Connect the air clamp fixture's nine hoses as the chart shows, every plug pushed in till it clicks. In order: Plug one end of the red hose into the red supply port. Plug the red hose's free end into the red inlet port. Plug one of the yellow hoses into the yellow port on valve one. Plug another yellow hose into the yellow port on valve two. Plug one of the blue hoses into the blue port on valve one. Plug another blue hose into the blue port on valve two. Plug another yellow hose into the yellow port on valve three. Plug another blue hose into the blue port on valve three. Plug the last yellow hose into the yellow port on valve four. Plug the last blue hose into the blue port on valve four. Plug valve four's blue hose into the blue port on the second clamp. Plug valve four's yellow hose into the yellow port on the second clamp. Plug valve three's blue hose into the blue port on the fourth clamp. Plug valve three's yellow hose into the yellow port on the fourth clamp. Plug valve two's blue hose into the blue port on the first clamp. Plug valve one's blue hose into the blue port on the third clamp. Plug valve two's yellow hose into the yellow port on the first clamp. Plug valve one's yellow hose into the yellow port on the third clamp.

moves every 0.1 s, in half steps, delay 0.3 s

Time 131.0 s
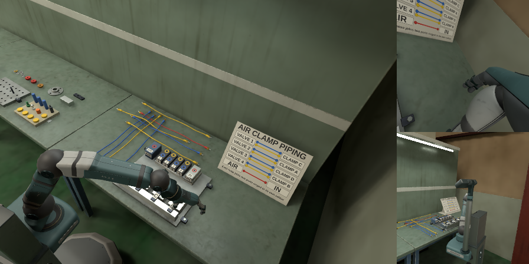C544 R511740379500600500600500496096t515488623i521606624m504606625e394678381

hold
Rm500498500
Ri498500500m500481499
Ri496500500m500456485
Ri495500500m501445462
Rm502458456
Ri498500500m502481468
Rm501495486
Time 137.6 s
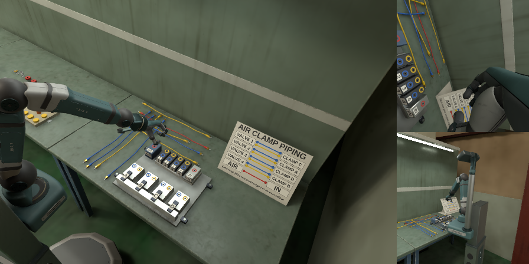C544 R478711448553582478541498591015t517526607i517568607m506543574e376619395

R495500507
R500500503500500500500
R501500502
hold
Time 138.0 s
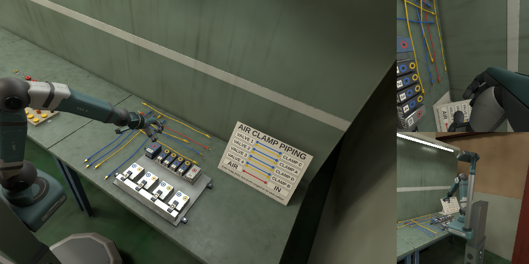C544 R474713454559579481531500595015t517526607i517568607m506543574e376619396

hold
B504500500
B517500500
B532500500
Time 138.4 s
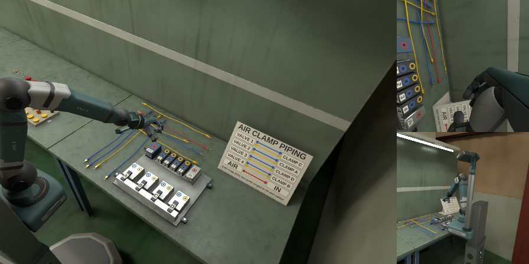C544 R474713454559579481531500595015t517526607i517568607m506543574e376619396

B541500501
B540500501
B530500500
B515500500
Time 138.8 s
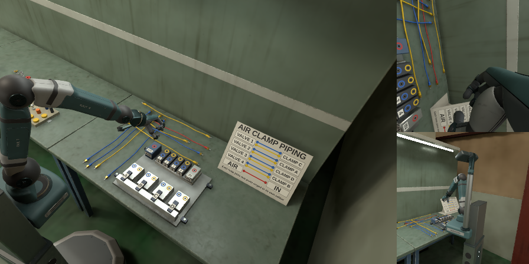C544 R477712460559579481531500595015t517526607i517568607m506543574e379619403

hold
hold
hold
hold
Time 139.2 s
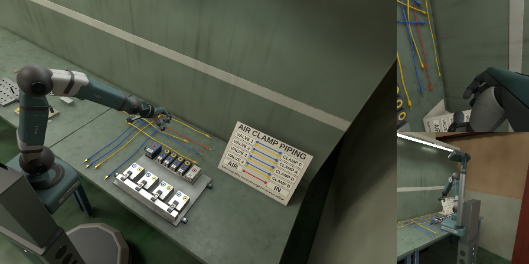C544 R482713473558579481531500595015t517526607i517568607m506543574e384619415

hold
hold
hold
hold
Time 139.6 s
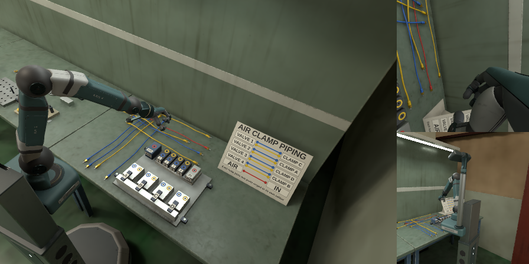C544 R482713473559579481531500595015t517526607i517568607m506543574e384619415

E499501
E484509
E457523
E429537
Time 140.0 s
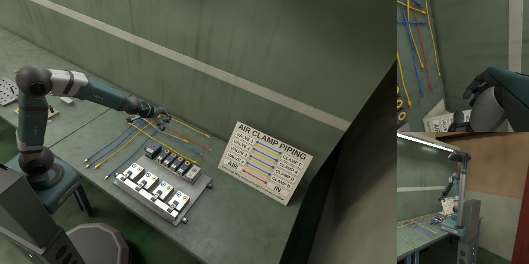C544 R482713473559579481531500595015t517526607i517568607m506543574e384619415

E417543
E427538
hold
hold
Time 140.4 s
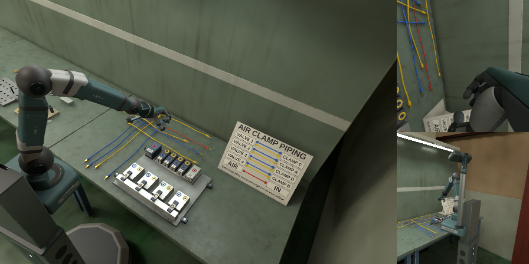C544 R482713473559579481531500595015t517526607i517568607m506543574e384619415

hold
hold
hold
hold
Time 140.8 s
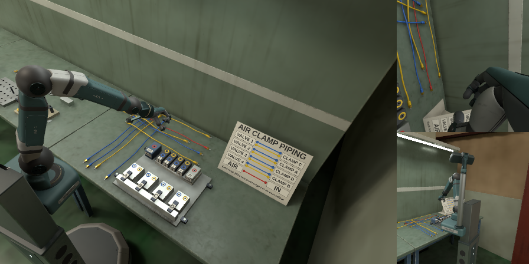C544 R482713473559579481531500595015t517526607i517568607m506543574e384619415

hold
R516514511
R536528522
R554544535499498497500
R565552543
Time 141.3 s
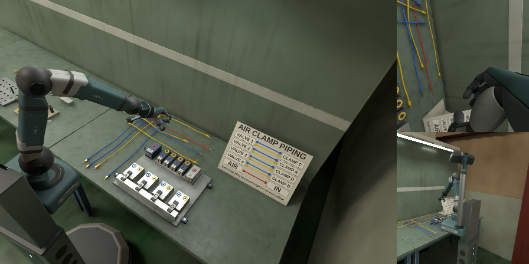C544 R482713473559579481531500595015t517526607i517568607m506543574e384619415

R572556547498498495500
R574560548498496495500
R575562551498496495500
R575560551
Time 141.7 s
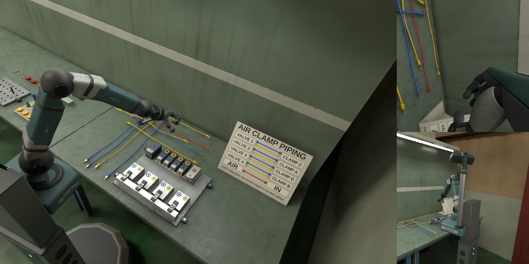C544 R493721480559578481530500595015t517525607i517568607m506543574e396625423

R575560551501498494500
R575560551501496494500
R574560553498496495500
R574560553498496495500
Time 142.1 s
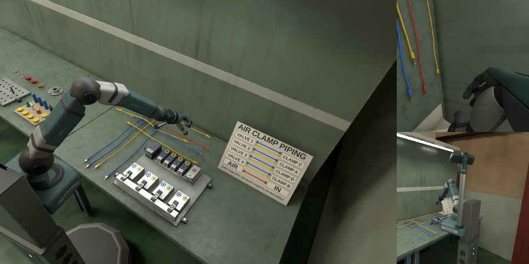C544 R510734490562576481528501596015t517525607i517568607m506543574e412639433

R569566548501498494500
R562574544501498494500
R552584538
R542594531500498496500
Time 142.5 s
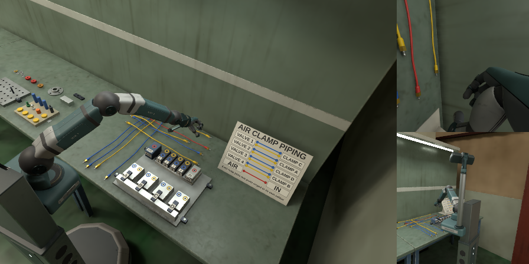C544 R528749502565574482526501597015t517525607i517569607m506543574e425659441

R527596522
R514588512
R503570506
R501550503
